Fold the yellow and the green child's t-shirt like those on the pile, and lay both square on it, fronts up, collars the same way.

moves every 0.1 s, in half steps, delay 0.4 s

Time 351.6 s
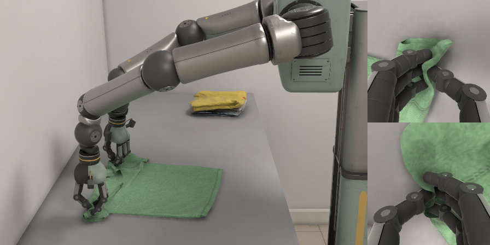C520 R435682671486598514585519451001t500494643i523505646m500512648r477505645e507574683 L430682583495600501401495488003t500509644i523492646m500488647r477492646e489572549

R504494500t500497500i500504500m500504500r500505500 Lt500504500i500495500m500495500r500495500
R504494500t500500499i500502500r500502500 L503494499t500502500i500498500m500498500r500498500
R504494501t500496500i500505500m500505500r500505500 Lt500504500i500495500m500495500r500495500
R504492501t500499500i500502500m500502500r500501500 L503492499t500502500i500498500m500498500r500498500
R504484500499498497500t500496500i500504500m500504500r500504500 L504484500500502500500t500505500i500496500m500495500r500495500
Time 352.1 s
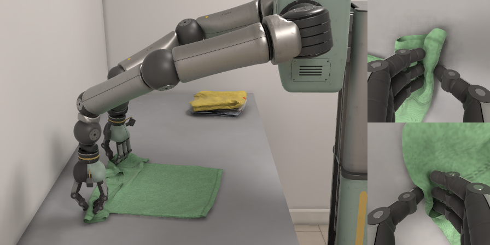C520 R435681671486598514585519451009t500485645i523512647m500512646r477512647e507573683 L429681584495600501401495488012t500516645i523486646m500486646r477486646e489571550

R509474499499496497500t500498500i500501500m500501500r500502500 L507474498500504500500t500502500i500499500m500498500r500498500
R513462500499492497500t500495500i500505500m500504500r500505500 L510464497500504500500t500505500i500496500m500496500r500496500
R517452500497490497500t500499500i500501500m500501500r500501500 L511454498499506497500t500502500i500498500m500498500r500499500
R523446500495490496500t500496500i500504500m500504500r500504500 L516448502499508497500t500505500i500495500m500496500r500496500
R529446502496488494500t500499500i500501500m500502500r500501500 L521444501500508500500t500502500i500498500m500498500r500498500
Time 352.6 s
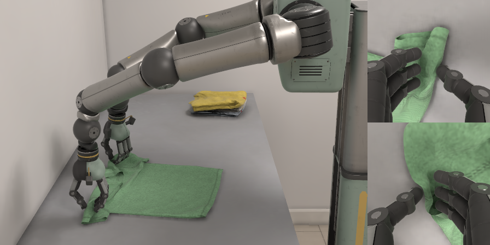C520 R435678671487598514586518452017t500482645i523516647m500517646r477516647e506571685 L429678584495600501401495489022t500521645i523481646m500481646r477481646e489569548

R531446503496488494500t500495500i500505500m500505500r500504500 L527446502500506500500t500504500i500496500m500496500r500495500
R534448500496488494500t500499500i500501500m500501500r500501500 L530448499499506497500t500501500i500499500m500498500r500498500
R539452499498488495500t500496500i500504500m500504500r500504500 L532450501499508497500t500504500i500496500m500496500r500496500
R542452503498488493500t500499500i500501500m500501500r500501500e509468527 L533450502501508498500t500502500i500498500m500499500r500499500
R542454503496488492500t500495500i500504500m500504500r500504500e512468526 L536454501501508498500t500505500i500495500m500496500r500496500
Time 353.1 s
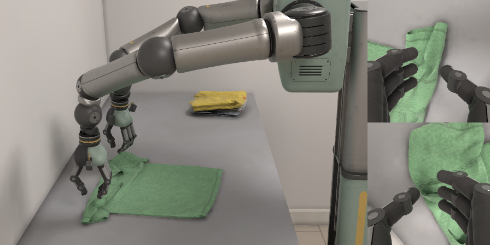C520 R440665671489599509591514461024t500478645i523520647m500520646r477520647e508561697 L433666584496600501400496496031t500525645i523477647m500477647r477477646e488560539

R542456501496488494500t500499500i500501500m500501500r500501500e513470528 L538454501499508497500t500502500i500499500m500499500r500499500
R544456502496488494500t500496500i500504500m500504500r500504500e514460526 L540456502499508497500t500504500i500496500m500496500r500496500
R545458504496488494500t500499500i500501500m500501500r500501500e515458523 L540458502501506498500t500501500i500499500m500498500r500499500e504468484
R548460503498488495500t500496500i500504500m500504500r500504500e515464523 L542460503499506497500t500504500i500496500m500495500r500495500e505458493
R549462501498490495500t500499500i500501500m500501500r500501500e516460519 L542460501499508497500t500501500i500499500m500499500r500499500e505460493
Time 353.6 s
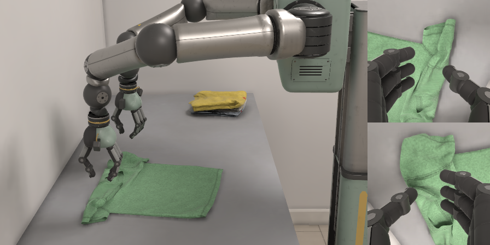C520 R451652671493600505595508471033t500474645i523524647m500524646r477524647e513552707 L441653584497600501400497503039t500529645i523472647m500473647r477472646e488551532

R544464502496490494500t500496500i500504500m500504500r500504500e515464516 L542462503499508497500t500505500i500496500m500496500r500496500e506468489
R542468503496490494500t500499500i500501500m500501500r500501500 L540468502501506498500t500502500i500499500m500499500r500499500e506472489
R533474502498492495500t500496500i500504500m500504500r500504500 L530474500501504498500t500505500i500496500m500496500r500496500e505480493
R523480500499494497500t500493500i500506500m500506500r500506500 L522480499499504497500t500507500i500493500m500493500r500493500e503486499
R513490499t500490500i500509500m500509500r500510500 L513490499t500510500i500490500m500490500r500490500
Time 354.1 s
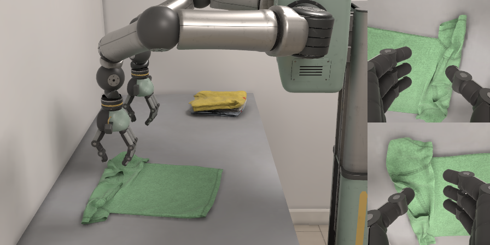C520 R463641671497600502598503481039t500471645i523527647m500528647r477527647e518540714 L452642585499600500400499510046t500532645i523469647m500469647r477469646e490541527

Rt500488500i500511500m500511500r500511500 L506496500500500500500t500509500i500490500m500491500r500491500
Rt500489500i500510500m500510500r500510500 Lt500507500i500494500r500494500
R503498499
hold
hold
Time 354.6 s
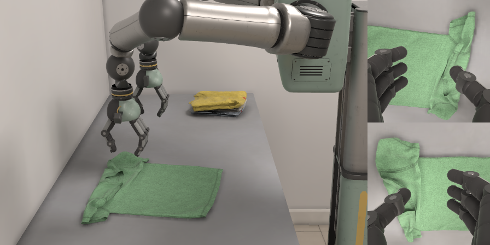C520 R469636672500600500599500487055t500463645i523535647m500536647r477536647e521538717 L458636585500600500401500513063t500541645i523460647m500460647r477460647e491537525

R507506492500498500500t500498500i500502500m500502500r500502500 L514502503500496500500t500502500i500498500m500498500r500498500
R512514485500496500500i500502500m500502500 L528508506500490500500
R517522478500496500500t500497500i500504500m500504500r500504500 L542516507500486500500t500503500i500497500m500497500r500497500
R518530475500494500500i500502500m500502500r500502500 L550520510500482500500t500502500i500498500m500498500r500498500
R521536472500492500500t500495500i500504500m500504500r500504500 L557526513500478500500t500504500i500496500m500496500r500496500
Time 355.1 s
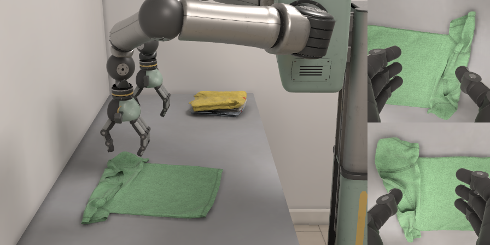C520 R469637671500600500599500487072t500455645i523543647m500544647r477544647e521538717 L458637585500600500401500512072t500546645i523456647m500456647r477456647e491538525

R522540470500492500500t500498500i500502500m500502500r500502500 L559530513500476500500t500502500i500498500m500498500r500498500
R521544472500492500500t500495500i500505500m500505500r500505500 L559534513500476500500t500504500i500496500m500496500r500496500
R518544475500492500500t500498500i500502500m500501500r500501500 L556538515500476500500t500501500i500499500m500499500r500499500
R517546477500492500500t500495500i500504500m500504500r500504500 L555542514500476500500t500504500i500496500m500496500r500496500
R517548478500492500500t500498500i500501500m500501500r500501500 L551544513500476500500t500501500i500499500m500499500r500499500e494532515
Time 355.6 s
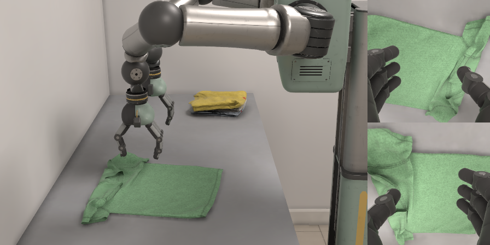C520 R473645665500600500600500493079t500451645i523548647m500548647r477548647e518543715 L471642588500600500400500496079t500549645i523452647m500452647r477452647e491543524

R514548480500492500500t500496500i500504500m500504500r500504500 L546548513501476498500t500505500i500496500m500496500r500496500e494534517
R513548481499492502500t500499500i500501500m500501500r500501500 L540552513501478498500t500501500i500499500m500499500r500499500e496542516
R513552481500492500500t500496500i500504500m500504500r500504500 L536558511500478500500t500504500i500496500m500496500r500496500e497548520
R510550485500492500500t500498499i500501499m500502499r500502499 L533558510500476500500t500501500i500499500m500499500r500499500e498542516
R509552486500492500500t500495499i500504499m500505499r500505499 L528562510500476500500t500505500i500496500m500496500r500496500
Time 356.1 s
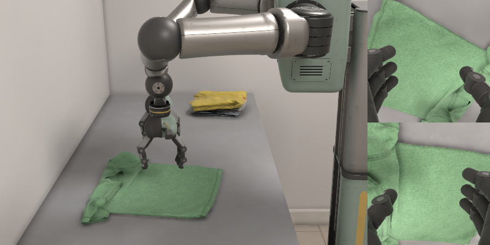C520 R478658658501600500600499501087t500447646i523551647m500551647r477551647e515551710 L485654592500600500404500473085t500552645i523449647m500449647r477449647e489552527

R508550490499492502500t500498500i500501500m500501500r500501500 L522560510502478501500t500502500i500499500m500499500r500499500
R507548492499492502500t500496500i500505500m500504500r500504500 L518558509502478501500t500505500i500496500m500496500r500496500
R505544493500494500500t500499500i500501500m500500501r500499500 L512554507500480500500t500501500i500499500m500499500r500499500
R505534493500496500500t500497500i500503500m500503500r500503500 L507544505500484500500t500504500i500496500m500496500r500496500
R503524497500496500500t500494500i500506500m500505500r500506500 L505532504500488500500t500507500i500493500m500493500r500493500
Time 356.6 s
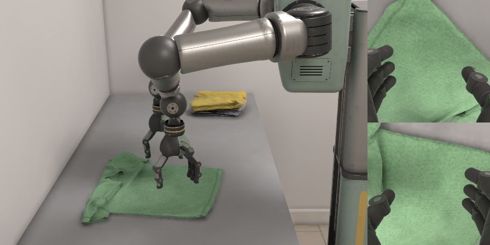C520 R480673654501600500600499508095t500443645i523555646m500556646r477556647e512560705 L494671595500600500412500452093t500556645i523445647m500445647r477445647e489565531

R503512499t500492500i500507500m500507500r500508500e498504493 L504516501t500508500i500492500m500492500r500492500
Rt500494500e498498495 Lt500506499
R503498499
hold
hold
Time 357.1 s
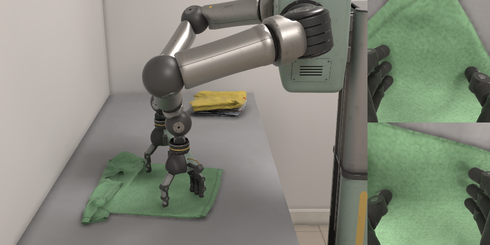C520 R481683652501600500599499514105t500438645i523561647m500561647r477561647e511565702 L496683596501600500421500439105t500562646i523439647m500439647r477439647e491573534

Lt500501500
R500498500
hold
hold
hold
hold
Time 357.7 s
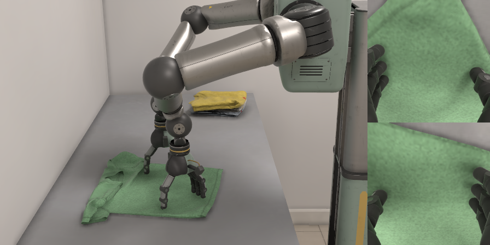C520 R481683652501600500599499514114t500433645i523564647m500565647r477564647e511565702 L496683596500600500420500439113t500566645i523436647m500436647r477436647e491573534

R502500501 L503500499
R502502501 L503502499
hold
R503500499 L502502501
R503502499 L502502501
L503502499
R503502499 L501502498
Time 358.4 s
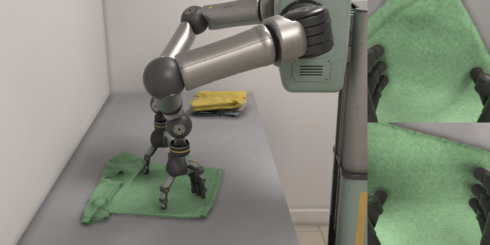C520 R480683653501600500599499514114t500433645i523564647m500565647r477564647e511565702 L496683596500600500420500439113t500566645i523436647m500436647r477436647e491573534

L500502500
R502502501
L502500501
L503500499
hold
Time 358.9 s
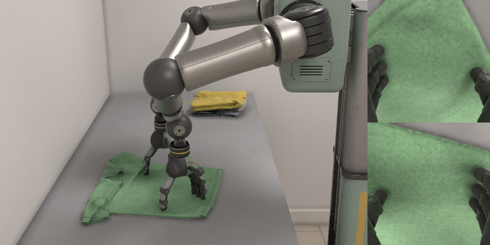C520 R481684652501600500599499514114t500433645i523564647m500565647r477564647e511566702 L496684596500600500420500439113t500566645i523436647m500436647r477436647e491574534

hold
R501498498
hold
R503500499 L502500501
L502502501
R502502501
L501502498
R503502499
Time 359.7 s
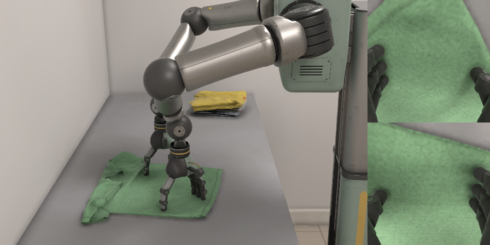C520 R480685652501600500599499514114t500433645i523564647m500565647r477564647e511566701 L496685596500600500420500439113t500566645i523436647m500436647r477436647e491574534

L503502499
hold
R502500501500500500500t500501500 L502502501
hold
R504502500500502500500 L501502498i500500499m500500499
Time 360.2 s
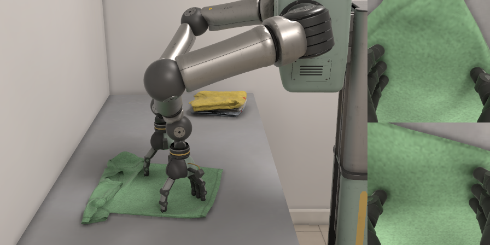C520 R481685652500600500599499513114t500433645i523564647m500565647r477565647e511566701 L496686596500600500420500439113t500566645i523436647m500436647r477436647e491574534

R508502496500504500500 L500502494499502502500
R510500495500506500500 L499500491499506502500i500500499m500500499
R515500495500508500500i500501500 L498500489500508500500
R517500494501508498500 L497502486500510500500
R518500492501510498500t500502500 L497502486500510500500i500500501m500500501
R521502491500512500500 L497500486500512500500
R523502489500514500500 L496500483500514500500r500501500
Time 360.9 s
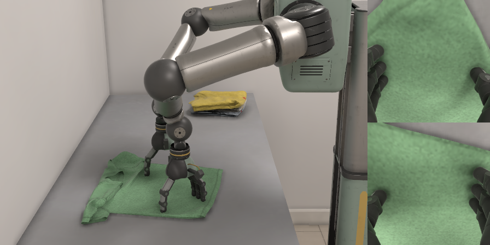C520 R482685652500600500599500510114t500433645i523564647m500565647r477565647e512567702 L495686595500600500419500442113t500566645i523435646m500435646r477435647e491574533

R526500488500514500500 L494502483500514500500
R526500486500516500500 L492502482500516500500
R527502484500516500500t500501501 L492500482500516500500
R527502484501518498500 L492502482500516500500m500501500
R527500484501518498500 L490502481499518502500t500501501i500501500
